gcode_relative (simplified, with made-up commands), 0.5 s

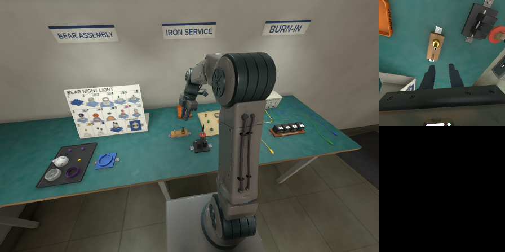R 533 85 169, -8 24 -97, -94 -35 -1, 28. Camera 3 138 642, 69 -10 -72, -15 -99 0

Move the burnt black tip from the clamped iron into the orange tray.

G91 G1 X-55.5 Y-50.0 Z55.6 A16.1 B5.5 C-10.7 S28.4
